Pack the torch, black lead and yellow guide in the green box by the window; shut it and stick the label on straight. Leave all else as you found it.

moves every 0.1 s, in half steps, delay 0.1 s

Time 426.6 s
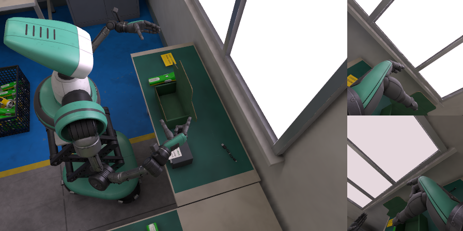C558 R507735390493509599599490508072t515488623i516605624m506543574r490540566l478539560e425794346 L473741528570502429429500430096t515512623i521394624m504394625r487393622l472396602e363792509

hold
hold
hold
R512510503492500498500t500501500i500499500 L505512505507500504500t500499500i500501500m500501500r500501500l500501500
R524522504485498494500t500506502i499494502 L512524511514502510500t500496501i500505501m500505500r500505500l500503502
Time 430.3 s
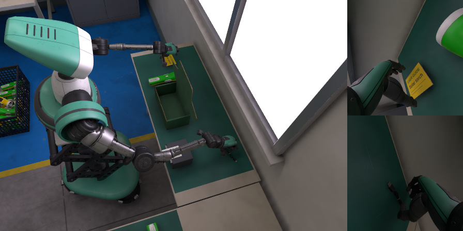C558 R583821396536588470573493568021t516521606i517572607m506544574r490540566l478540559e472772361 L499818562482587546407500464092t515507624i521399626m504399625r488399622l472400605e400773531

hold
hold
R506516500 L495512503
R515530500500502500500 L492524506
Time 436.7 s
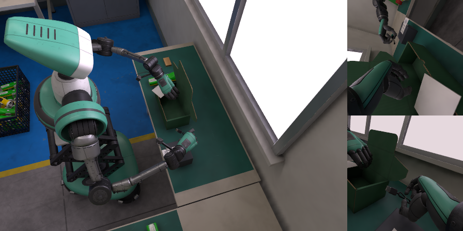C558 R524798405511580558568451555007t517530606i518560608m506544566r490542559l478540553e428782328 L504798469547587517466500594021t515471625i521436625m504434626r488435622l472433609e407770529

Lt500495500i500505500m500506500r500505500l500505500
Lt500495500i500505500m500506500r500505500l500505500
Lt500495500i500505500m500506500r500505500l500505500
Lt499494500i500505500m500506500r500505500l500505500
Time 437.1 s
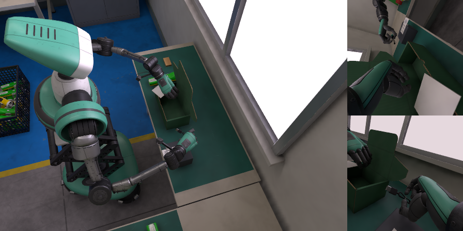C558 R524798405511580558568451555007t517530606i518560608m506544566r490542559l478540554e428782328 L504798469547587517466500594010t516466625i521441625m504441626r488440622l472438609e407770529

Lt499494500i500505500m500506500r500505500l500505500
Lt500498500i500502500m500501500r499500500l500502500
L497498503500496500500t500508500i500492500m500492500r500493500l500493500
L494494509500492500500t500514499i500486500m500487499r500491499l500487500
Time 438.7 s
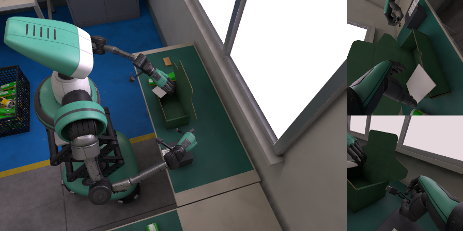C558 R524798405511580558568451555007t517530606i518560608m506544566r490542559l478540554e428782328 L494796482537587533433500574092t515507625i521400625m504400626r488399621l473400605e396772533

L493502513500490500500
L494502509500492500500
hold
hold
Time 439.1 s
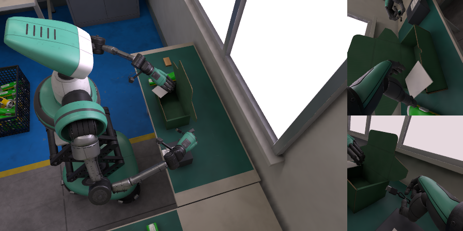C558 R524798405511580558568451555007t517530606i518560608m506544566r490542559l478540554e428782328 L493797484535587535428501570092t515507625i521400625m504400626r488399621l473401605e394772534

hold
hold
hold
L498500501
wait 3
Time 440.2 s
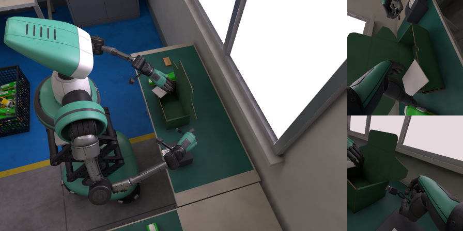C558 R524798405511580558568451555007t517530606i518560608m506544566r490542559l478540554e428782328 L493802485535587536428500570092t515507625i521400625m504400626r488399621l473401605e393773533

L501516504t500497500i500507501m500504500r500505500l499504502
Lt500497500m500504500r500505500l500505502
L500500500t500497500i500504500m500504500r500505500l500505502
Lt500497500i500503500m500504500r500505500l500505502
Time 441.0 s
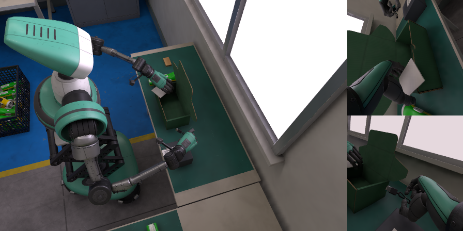C558 R524798405511580558568451555007t517530606i518560608m506544566r490542559l478540554e428782328 L493804485535587536428500570074t515499625i521411626m504409626r488411621l473414609e392773533

Li500503500m500505500r500505500l500505500
Lt500498500i500503500m500505500r500505500l500504500
Lt500502500i500503500m500500499r500505500l500504500
Li500503500m500499500r500505500l500504500
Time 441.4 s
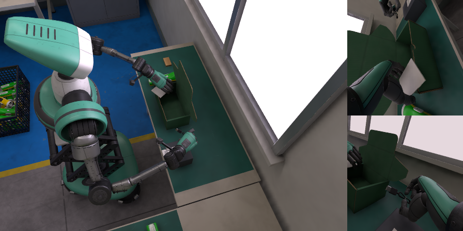C558 R524798405511580558568451555007t517530606i518560608m506544566r490542559l478540554e428782328 L493804485535587535428500570070t515499625i521414626m504413626r488417621l473419609e392773533

L500496500i500504500r500505500l500504500
L500486500t500501500r500505500l500504500
L500476498500502500500t500501500i500499500r500501500l500501500
L503480495500510500500t500495501i499500500m500502500r500497500l500493500
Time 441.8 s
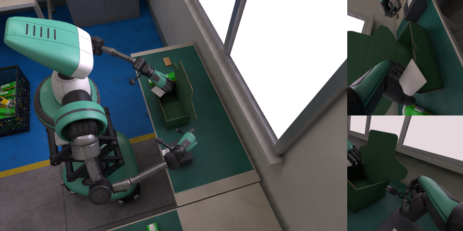C558 R524798405511580558568451555007t517530606i518560608m506544566r490542559l478540554e428782328 L493801485535587535429501570072t515501625i521416626m504412626r488422621l473424609e393773534

L509488490500520500500t500490501i500502500m500503500
L513494483500528500500t500488501i500506500
L517496475500534500500m500503499
L525496459500538500500
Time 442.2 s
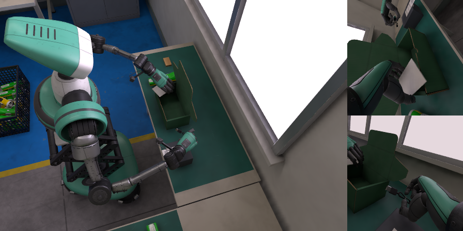C558 R524798405511580558568451555007t517530606i518560608m506544566r490542559l478540554e428782328 L496800481541587528443500582068t515498625i521416626m504413626r488418621l473417609e396770535

R500500500 L531494442502538500500i499506499m500504499
L535492441500536500500r500501500
L535492451500532500500
L529492466498524500500t501491500i500504500m500504500l500501500
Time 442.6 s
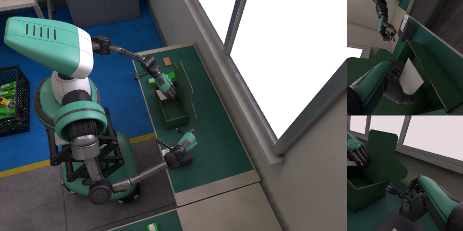C558 R524798405511580558568451555007t517530606i518560608m506544566r490542559l478540554e428782328 L503798470547586517466500594067t515498625i521419625m504413625r488419621l473417609e406770530

L520494478498516500500
hold
L503498497500502500500
L500498500
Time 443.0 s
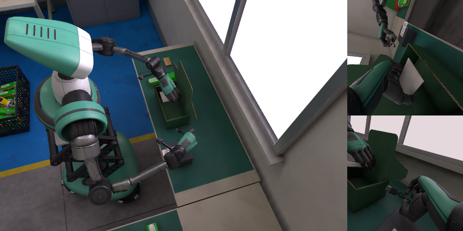C558 R524798405511580558568451555007t517530606i518560608m506544566r490542559l478540554e428782328 L506798467548587513473500596067t516497625i521418625m504413625r488419621l473418609e410769528

hold
Lt499491500r500501500
hold
L502512500t499493500i500503500
L508534500500502500500t499494500
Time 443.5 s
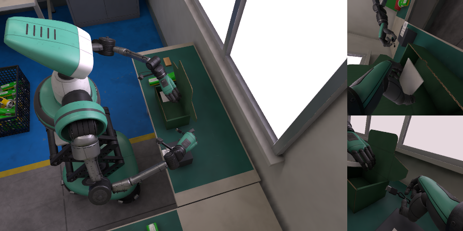C558 R524798405511580558568451555007t517530606i518560608m506544566r490542559l478540554e428782328 L506798467548587513473500596067t515497625i521418625m504413625r488419621l473418609e410769528

L511564499t499495500i500502500
L507588498m500503500
L502594499t500495501i500501500
L500580500m500502500
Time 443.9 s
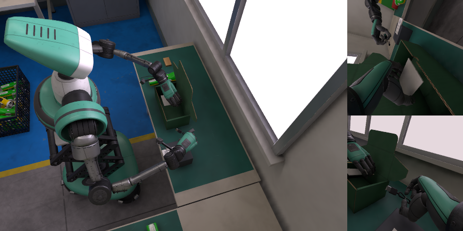C558 R524798405511580558568451555007t517530606i518560608m506544566r490542559l478540554e428782328 L508810466548587513474500596067t515498624i521418625m504413625r488420621l473418609e409773526

L498560500t500496501
L498542500
L500522500t500498500i500501500m500501500
Lt500499500i500501500m500501500
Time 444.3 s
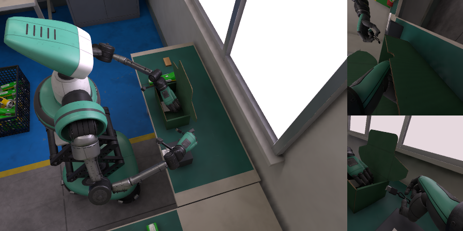C558 R524798405511580558568451555007t517530606i518560608m506544566r490542559l478540554e428782328 L508824467548587513473500596068t515499625i521418625m504413625r488420621l473418609e407777523

Lt500501500i500499500m500499500r500499500l500499500
L500498500t500501500i500498500m500498500r500498500l500498500
Lt500502500i500497500m500497500r500496500l500497500
L500498500t500503500i500496500m500496500r500496500l500497500
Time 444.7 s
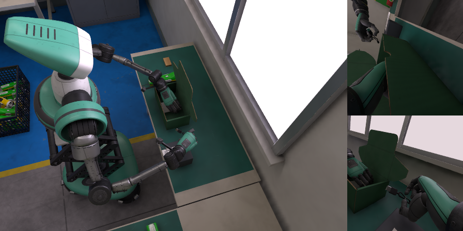C558 R524798405511580558568451555007t517530606i518560608m506544566r490542559l478540554e428782328 L508824466548587513474500596071t515500625i521417625m504412625r488419621l473416609e407777523

Lt500507500i500488500m500491500r500488500l500489498
Lt500505500i500487500m500492500r500486500l500487496
Lt500502500r500488500
Lt500498500
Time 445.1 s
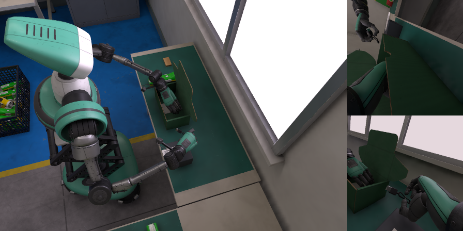C558 R524798405511580558568451555007t517530606i518560608m506544566r490542559l478540554e428782328 L508824466548587513474500596088t515507625i521404625m504403625r488405622l472404607e407777523

R500498502496500499500 L500488500
R500496506487502501500 L500466500r500499500
R499492512479502501500 L498436501500502500500t500497500i500506500m500506500r500506500l500504502
R497492520470504503500 L491414502502504500500t500492500i500511500m500511500r500511500l500509504
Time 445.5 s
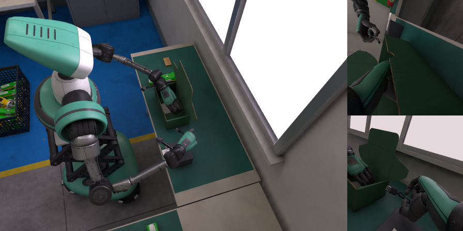C558 R524798406511584554569455557007t517530606i518560608m506544566r490542559l478540554e431780326 L508820466548587513474500596087t515504625i521403625m504403625r488402622l473402605e408775525

R491492529465504501500 L477404509505510503500t500489500i500506500
R486490540463506501500t500502499 L459406516511518507500i500506500m500505500r500505500l500504502
R479490550463508499500 L451420537507520506500t500499500r500502500l500502501
R474490562463510499500 L455444565500510502500t500498500i500506500m500502500
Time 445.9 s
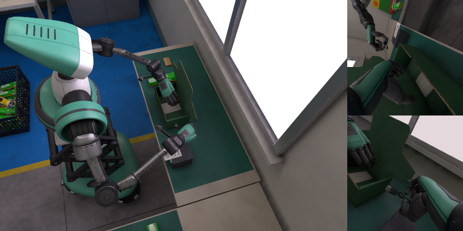C558 R522797412511594531571471564006t517531607i518560608m506544566r490542559l478540554e439777327 L502800469548587513483495598066t515494625i521412625m504413625r488412622l472410609e407767532

R470492571464512497500 L463466592490500498500t500502500i500501500m501500500
R466492578464512497500 L471482606483492494500t500496500i500502500m500501500
R465492584464514497500t499502498i501496498m500500499r500500499l500501499 L479492610480486491500t500500499i500498500
R466494586464516497500t499503498m500500498r500500498 L481500611480484489500t500499500i501500500
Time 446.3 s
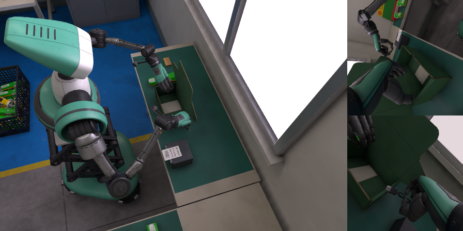C558 R515796426514599504576487563006t517531607i518560608m506544566r490542559l478540554e451782342 L495794487550586506482503598064t515493625i521415625m504414625r488413622l473411609e391762541

R470498585466518498500t499504497i501495497m500501498l500501498 L482514607486486490500i500499500
R474502586468520496500i501494497m500501498r499501498 L481534600494488492500
R479504585470522497500t500504497 L482554582501492494500t500499500
R481506584472524497500i501493496m500500499 L484568562507494496500e470496503
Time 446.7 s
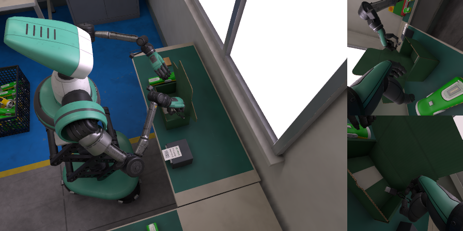C558 R509796443515597479584499554006t516532606i518561608m506545564r490543557l478541552e461784368 L491798509556583504473513595064t515493625i521414625m504414625r488413622l472411609e378759544

R484506581474526498500t500502498i501494497m500500499r500500499l500500499 L488564540511496499500
R487506575476524496500t500503498 L492548525510498500500
R489504561480520497500t500501498i501495497 L495528511506500500500
R491504543486514499500t500500499i501496498m500500501r500500501l501500501
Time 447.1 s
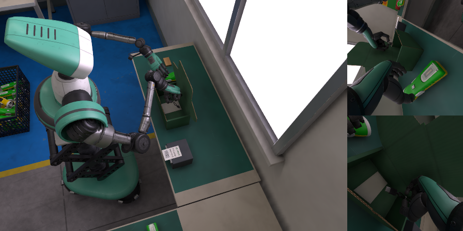C558 R506797457512591461592505539006t516532607i518561608m506545563r490543556l478541551e464781387 L489809517556582510471508595063t515492625i521414625m504414625r488413622l473411609e375760544

R494502523492506498500m500499502
Rm500499503r500499502l501499502
R500500500500500500500i500497499r500499502
hold
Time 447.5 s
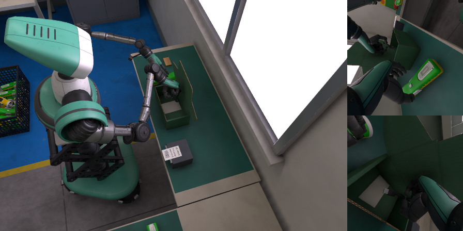C558 R505797463510588453594507533006t516531606i519560608m506544565r490542558l478541552e463778397 L489810517557582511472507596063t515492625i521414625m504414625r488413622l473411609e375760544

hold
R498520500t500503498i501495498m500500501l500500501 L506514501500502500500
R497542497t500505497i501493496m500500499r500501499l500501500 L510530502500504500500
R497566497m500501498r500501498l500501499 L512536501
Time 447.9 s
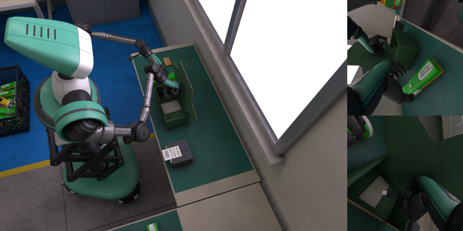C558 R505800463510588454594507533006t516531606i518560608m506544566r490542559l478540553e462779396 L489812517557582510472507596063t515492625i521414625m504414625r488413622l473411609e377762543

R499576498t501507497i502491496l500501498 L512534501500502500500
R498570500m500501498r500501498 L510532500
R498556500 L508528500
R498544500 L506522501
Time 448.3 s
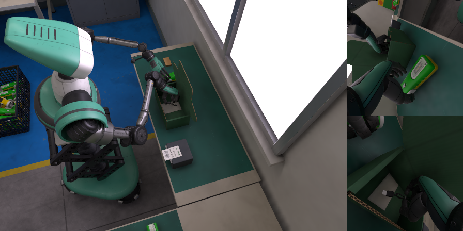C558 R505814463509588453594507533006t516531607i519560609m506545564r490543557l478542552e459783394 L492820518557582509474507596063t515492625i521414625m504414625r488413622l473411609e379766541

R500538498 L504518501t500498500i500503500m500503500r500503500l500501500
R500534500 L502510500t500496500i500505500m500505500r500505500l500503500
R500534500 L502504500i500505500m500505500r500505500l500504500
R500530500 Lt500496500i500505500m500505500r500505500l500504500
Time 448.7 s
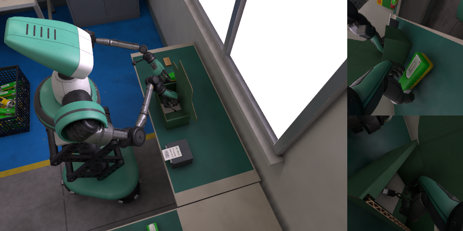C558 R505823463510588454594507533006t516531607i519559609m506545563r490543556l478542551e457784394 L493823518557582509474507596058t515490625i521418625m504417625r488417622l473414610e380767540

R500526498t500505497i501494497 L500500500t500496500i500505500m500505500r500505500l500504500
Rt500502499i500498499 Lt500496500i500505500m500505500r500505500l500504500
Rt500499500i500501500 Lt500496500i500505500m500505500r500505500l500504500
Rt500498500i500502500 Lt500496500i500505500m500505500r500505500l500503500
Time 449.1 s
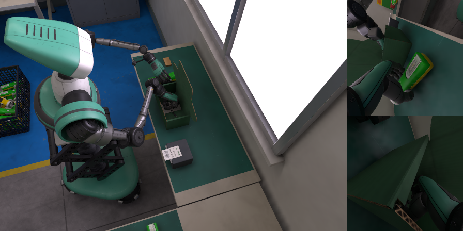C558 R505827463510588454594507533006t516531607i519559608m506545563r490543556l478542551e456785393 L493823518557582509474507596048t515486625i521423625m504423626r488422622l473419610e380767540

Rt500497500i500503500 Li500502500m500501500r500505500l500506500
Rt500497500i500503500 Lt501484498i500506499m500503499l500506500
Rt500495500i499507500m500499502r500499501l500499501 Lt502473494i500511498m500506498
Rm500499505r500500503l501499504 Lt502471493i500514497m500508498r500504499
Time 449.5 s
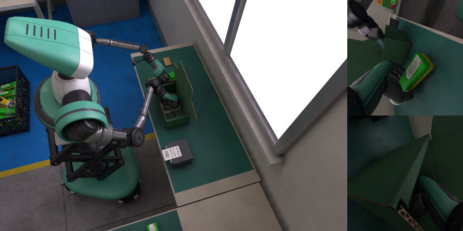C558 R505827462510588454594507533011t516528607i519562608m506545563r490543556l478542551e456785393 L493823518557582509474507596046t515485625i521425625m504424626r488427622l473425609e380767540

Rt501498499m500498507r500499504l500499503 Lt502470492i500517496m501511497r500505499l500502500
Ri499502499m500499507r500499503l501498504 Ll500503500
Rm500500506r500497504l501498503 Lt501472493
R500496500i499500500r500498504l501499503e506494500
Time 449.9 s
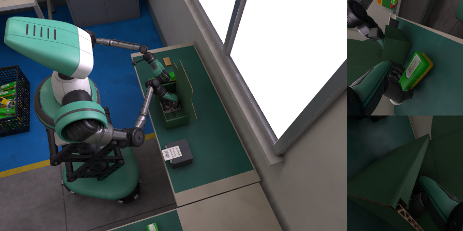C558 R505827462510588454594507533015t517525607i518568608m506543570r490542560l478540555e456785393 L493823518557582509474507596044t516483624i521425625m504424625r487427622l473427609e380767540

R500476500 L498488500
R500450500m500500501r500500502l500500502 L498476500
R499420498502500500500r500500502 L498466500500492500500
R500400492506500501500r500500502l500500502 L494464500502484500500
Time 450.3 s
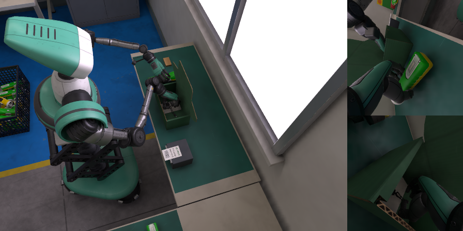C558 R505822462510588454594507533016t517525606i517568608m506544574r490540564l479539558e458784393 L493821518557582509474507596044t516483624i522425625m504424625r487428622l473429609e380766540

R501402478518500502500 L489458501501474502500
R503418462530502505500 L487452503501468502500
R505434448537502507500 L485446502501464502500
R508442444539502508500e498514427 L485446500501462502500
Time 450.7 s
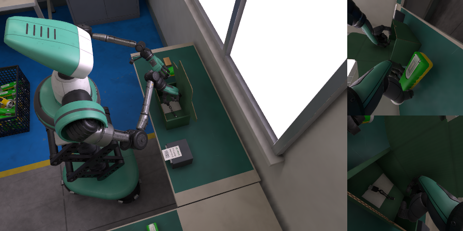C558 R505801457507595468594504533015t517525606i517568608m506544574r490540566l478539560e460784384 L490811519552582521455505589044t516483624i522425625m504424625r487428622l473429609e374758545

R510448443538502505500 L488446499501462502500
R515454442538502505500 L488448499501462502500
R521460441540504506500 L487452493501462502500
R524464438540504506500 L490456481500462502500e507508498
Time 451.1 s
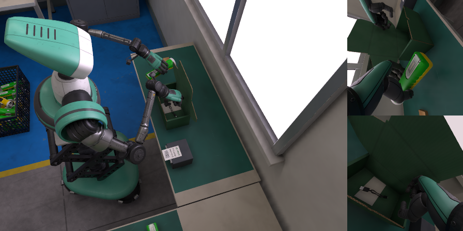C558 R507791446503600496594498533015t517525606i517568608m506544574r490540566l478539560e457787369 L487801519543583536433503574044t516483624i522425625m504424625r487428622l473429609e372755546

R527468435538504505500 L494462466500462500500
R527470433538506505500 L499468454500460498500
R529470433540506506500 L501474440500460498500
R529470433540506504500 L501480430500462498500
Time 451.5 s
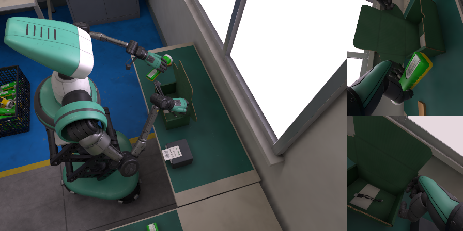C558 R513784434499597525596494528015t517525606i517568608m506544574r490540566l479539560e449790357 L486793512532583546415504552044t516483625i522425625m504424625r487428622l473429609e378764542

R531470434538506503500 L503484422500462498500
R533470434538504503500 L504486417501462496500
R534468432540504504500 L511490416501462496500
R536468431540506504500 L517492418500462498500
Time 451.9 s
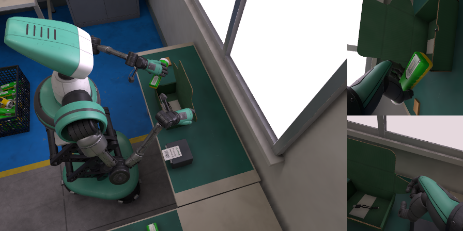C558 R519777421498586551597489523015t517525606i517568608m506544574r490540566l479539560e441792351 L486790497520583553404506527044t516483625i522425625m504424625r487428622l473429609e394778528

R535468433538506503500 L525496418502462499500
R532472438534504502500 L533498418502464499500
R524478452526502502500 L543502418502464499500
R516486469518502502500 L549506419500464500500t500471492r501504499e587492398
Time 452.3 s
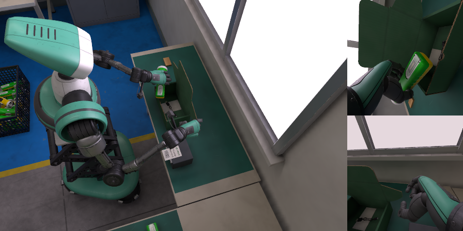C558 R526770408498569572598486516015t517525606i517568608m506544574r490540566l479539560e439792351 L491790480505582557400507499044t516483625i522425625m504424625r487428622l473429609e414783508

R508492485508502500500 L552508424500464500500
L550508432500468498500
L536506445500476498500e548474434
L523502465500486498500e537470466
